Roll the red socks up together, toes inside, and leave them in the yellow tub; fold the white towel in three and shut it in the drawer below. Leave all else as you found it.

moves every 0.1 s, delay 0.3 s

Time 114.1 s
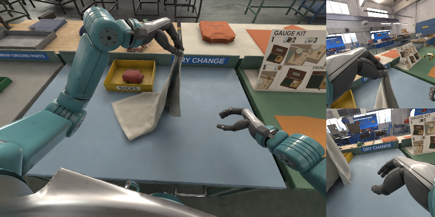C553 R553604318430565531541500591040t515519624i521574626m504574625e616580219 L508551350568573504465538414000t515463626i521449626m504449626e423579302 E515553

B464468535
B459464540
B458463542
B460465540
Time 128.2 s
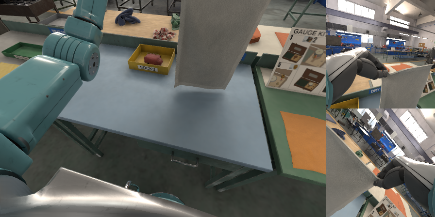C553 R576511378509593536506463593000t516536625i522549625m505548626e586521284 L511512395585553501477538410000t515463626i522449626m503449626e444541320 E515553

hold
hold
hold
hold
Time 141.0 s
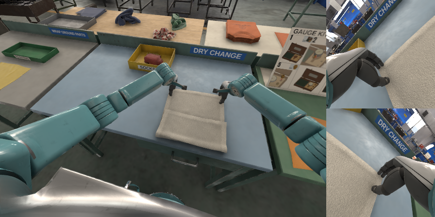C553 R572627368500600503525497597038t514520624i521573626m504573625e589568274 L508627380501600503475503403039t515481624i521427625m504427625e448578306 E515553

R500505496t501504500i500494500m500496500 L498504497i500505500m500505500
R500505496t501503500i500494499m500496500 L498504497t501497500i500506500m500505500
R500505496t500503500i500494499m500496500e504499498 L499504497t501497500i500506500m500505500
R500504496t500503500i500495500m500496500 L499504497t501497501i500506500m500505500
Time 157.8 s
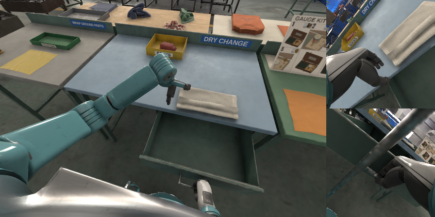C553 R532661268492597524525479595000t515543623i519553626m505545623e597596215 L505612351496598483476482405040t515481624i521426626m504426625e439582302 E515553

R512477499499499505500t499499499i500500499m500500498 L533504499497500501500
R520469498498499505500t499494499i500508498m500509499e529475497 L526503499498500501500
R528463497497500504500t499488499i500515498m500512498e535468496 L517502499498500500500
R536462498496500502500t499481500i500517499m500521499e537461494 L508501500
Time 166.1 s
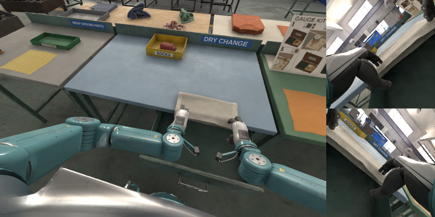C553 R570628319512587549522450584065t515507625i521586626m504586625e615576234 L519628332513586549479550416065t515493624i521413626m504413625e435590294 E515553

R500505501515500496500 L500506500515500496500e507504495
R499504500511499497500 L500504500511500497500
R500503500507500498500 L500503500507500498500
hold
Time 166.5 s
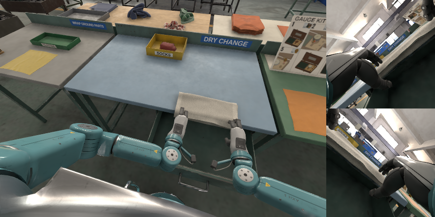C553 R570630320518571569518429568065t515507625i521586626m504586625e611582231 L519630333517571569483571432065t515493624i521413626m504413625e436593291 E515553

R500500501501500499500
hold
hold
R501500503 L501500503
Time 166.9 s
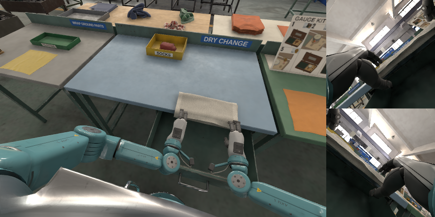C553 R570631320519562576516421560065t515507625i521586626m504586625e608585231 L519631333520561577485579441065t515493624i521413626m504413625e438594289 E515553

R502500506 L502500507
R503500511 L503500511
R504500515 L504499515
R505500517 L505499517
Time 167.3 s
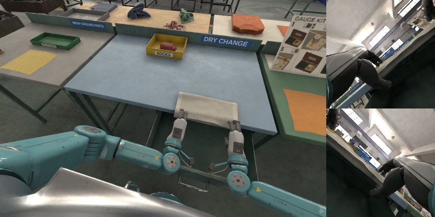C553 R570631321519561577515421560065t515507625i521586626m504586625e608585231 L519631334520561576485579440065t515493624i521413626m504413625e438594289 E515553

R505500517 L505500517
R505500516e498497511 L504501516
R504500515 L503500515
R503500512 L503499512
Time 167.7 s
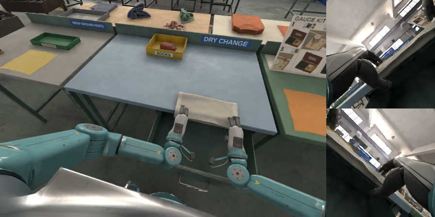C553 R572631327520561577515421559065t515507625i521586626m504586625e607585234 L521631340520561576485579440065t515493624i521413626m504413625e440593291 E515553

R502500507 L502500507
L501500503
R500500501
hold
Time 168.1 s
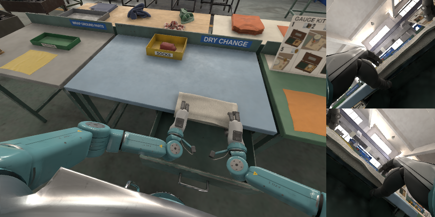C553 R573631333519561577515421560065t515507625i521586626m504586625e606585238 L522631346519562576485579440065t515493624i521413626m504413625e442592292 E515553

L500500500
R500499500t500501500i500499500m500497500 Lt500497500i500502500m500503500
R500496499t500504500i500497500m500495500 L500496499t500495500i500504500m500505500
R500492498m500495500 L499493498t500495500i500504500m500505500
R499491498t500504500i500497500m500495500 L499491498t500495500i500505500m500505500
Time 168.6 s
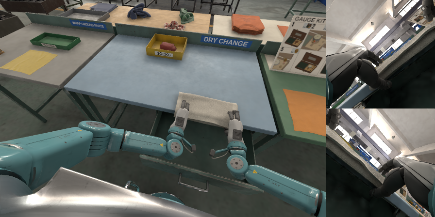C553 R574631334519561576515421560065t515507625i521586626m504586625e606585238 L523631347520562576485579440065t515493624i521413626m504413625e442592292 E515553

R499491498t500503500i500496500m500495500 L499491498t500496500i500505500m500505500e497496505
R500491498t500503500m500495500 L499491499t500496500i500505500m500505500
R500490498t500504500i500496500m500495500 L500491499t500496500i500505500m500505500
R500491498t500504500i500495500m500495500 L500490498t500496500i500505500m500505500
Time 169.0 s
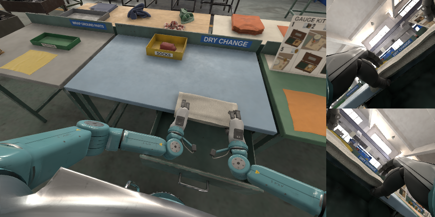C553 R573628333519561576515421560056t515510625i521583626m504580626e607584238 L522628346520562576485579440053t515487624i521418626m504419625e441591293 E515553

R500492498t500504500i500494500m500495500 L499491498t500496500i500505500m500505500
Rt500504500i500494500m500495500 L499496498t500496500i500506500m500505500
R499500499t500504500i500493500m500495500 L500501498t500496500i500506500m500505500
R499502498t500505500i500493500m500495500 L500503498t500496500i500506500m500505500
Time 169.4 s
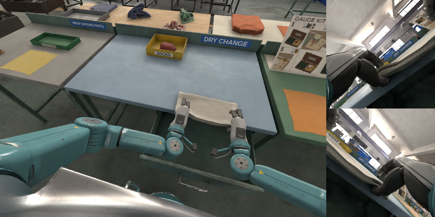C553 R573625332519561576515421560046t515515625i521577626m504574626e609582237 L522624345520562576485579440043t515483625i521425626m504426625e440590294 E515553

R499503497t500505500i500493500m500495500 L500503498t500495500i500506500m500505500
R499503498t500506500i500493500m500494500 L500503498t500495500i500506500m500505500
R499503498t500506500i500493500m500494500 L500502498t500495500i500506500m500505500
R499503498t500506500i500493500m500494500 L499502498t500495500i500506500m500505500
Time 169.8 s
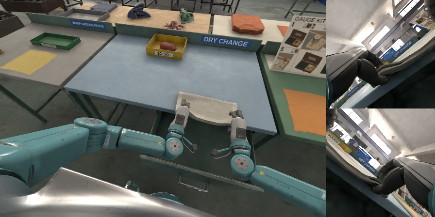C553 R573624332520561576515421560034t515520625i521569626m504567626e609582236 L522624345520562576485579440031t515478625i521432626m504432625e439590294 E515553

R500503498t500506500i500493500m500494500 L499503498t500495500i500506500m500505500
R500503498t500506499i500493499m500494499 L499503498t500494500i500506500m500505500
R500503498t500506499i500492499m500494499 L500502498t500494500i500507500m500505500
Rt500506500i500493500m500495500 Lt499494500i500507500m500505500
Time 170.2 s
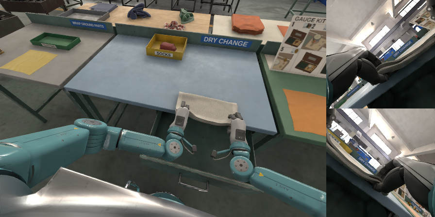C553 R573625331519561577515421559019t515526625i521560626m504560626e609583236 L522625344520562576485579440019t516473625i521439626m504438625e439591294 E515553

Ri500494500m500495500 Lt499494500i500508499m500506500
Rt500506500i500493499m500495500 Lt500493500i500509498m500506500
Rt500504499m500494499 Lt500495499m500506499
Rt500506499i500496499m500495499 Lt500496499i499505499m500507499
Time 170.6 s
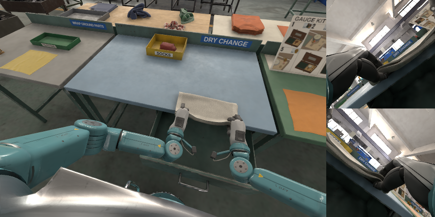C553 R573626330519561577515421560008t516531625i521553626m504554626e609583235 L522626343520561576485579440008t515468625i521445627m504444626e439591293 E515553

Rt500510498i499494498m500497498 Lt500490497i499506498m500503498
Rt500515496i499491497m500496497 Lt501486496i499508497m501503498
Rt501517495i498489496m501495497 Lt501482495i499510496m501504497
R500499500 Lt501482495
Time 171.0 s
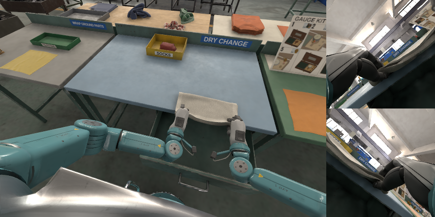C553 R573626330519561577515421560007t516530626i522552626m504552627e609583235 L522626343520562576485579440006t515469626i522448626m504448627e439591293 E515553

R499496498499500501500 L499497498499500500500
R499491497498500501500 L499491496498500501500
R498484495496500501500 L498483494497500501500
R498478493495500501500e513487498 L498478493495500501500e492493508
R498475491495500501500e513485498 L498475492494500502500
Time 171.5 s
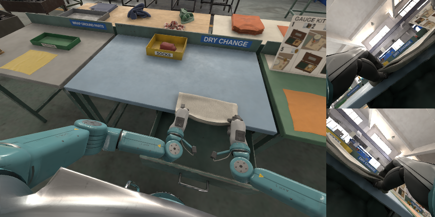C553 R573626330519562576515421560005t515531625i521551626m505553626e609583235 L521626343520562576485578440004t515468626i522450626m504448626e439591293 E515553

R498475492495500501500 L498475492495500502500
R498481493495500501500 L498481494496500501500
R499487495497500501500 L498488495497500501500
R500494498 L499494498
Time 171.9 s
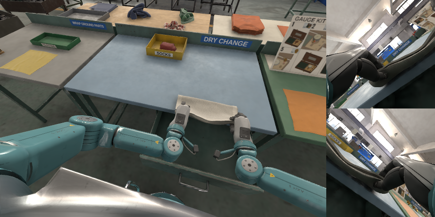C553 R572617327518567572516426565005t515531625i521551626m505553626e614578234 L521617340518567572483574435004t515468626i522450626m504448626e436589296 E515553

hold
R500500500
hold
hold
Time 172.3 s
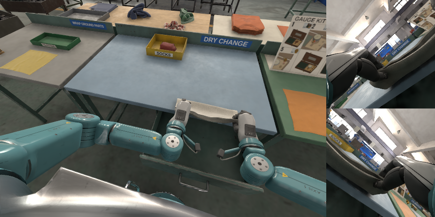C553 R571612325517571569517429568005t515531625i521550626m505553626e616575233 L520612338518571568482571431004t515468626i522450626m504449626e434587297 E515553

R499498497498500500500 L499498497498500500500
R497495493495500501500 L497495493496500501500
R495492489492500502500 L495493488492500502500
R494493485489500503500 L494493485489500503500
R495502488488500504500 L495502488488500504500
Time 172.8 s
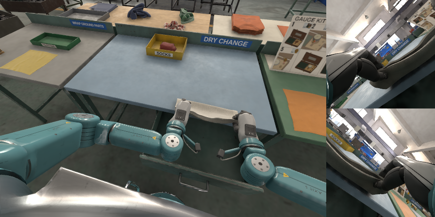C553 R571611324517572567518431570005t515531625i521550626m505553626e616575233 L520611337517572567482569430004t515468626i522450626m504449626e434587297 E515553

R497515495489500503500 L497515495489500503500e500500500
R500527503491500502500 L500527503491500502500e500502499
R502534508494500502500 L502534509494500502500e502504497
R503537511496500501500 L503537511496500501500e503505495
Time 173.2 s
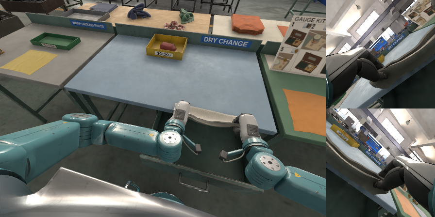C553 R569611318514582555520443580005t515531626i521550626m505552626e618572232 L518611331514582555479557420004t515469626i522450625m504449625e433587297 E515553

R503536512 L504536511e505505495
R502533509499500500500 L502533508499500500500e505505494
R501531503498500501500 L500531503498500501500e504505494
R500527496496500501500 L499527497496500501500
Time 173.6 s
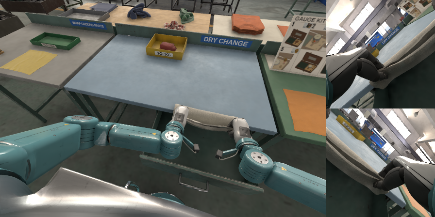C553 R569623321512587549521450584005t515531626i521550625m505552626e616575234 L518623334512587549479550416004t515469626i522450625m504449625e433588296 E515553

R498524491495500501500 L498524491495500501500
R497521487495500502500e498503499 L497521487495500501500
R495520484494500502500 L496519485494500502500
R496519484493500502500 L495519483493500502500
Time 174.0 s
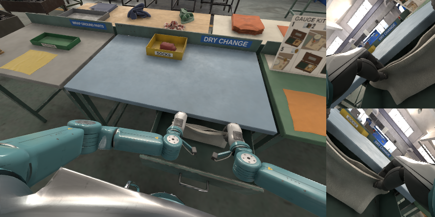C553 R570638322512589545522454586005t515531626i521550625m505552626e612580235 L518638335511589545478546414004t515469626i522450625m504449625e435591293 E515553

R495519483493500502500 L495519483493500502500
R496518484492500502500 L495519484492501502500
R495519484491500502500 L496519484491501502500e499502497
R496520485490500503500 L496519485490500503500e501501498
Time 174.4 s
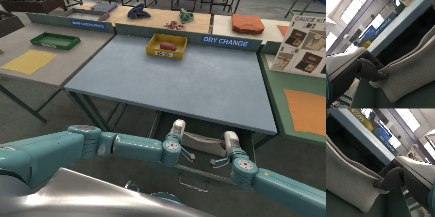C553 R568647315509593537523462590005t515531626i521550625m505552626e611581234 L517647328509593537478538410004t515469626i522451625m504449625e435593290 E515553

R496520485490500503500 L496520486490500503500e501502497
R496519487489500503500 L496520487489500503500e501503497
R496519488489500503500 L497519488489500503500e502502497
R498516491491500502500 L498515491491500502500e503501498
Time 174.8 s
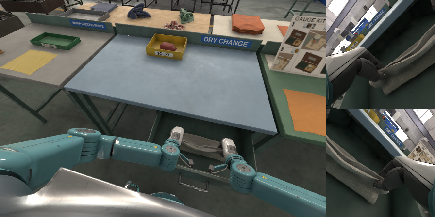C553 R566655308506597524524475594005t515531626i521549625m505552626e610582233 L515655321506597524476525406004t515469626i522451625m504449625e435595288 E515553

R499511494494500501500 L499511494494500502500
R499506497496500501500 L499506496496500501500
R500503498 L499503499
R500502499
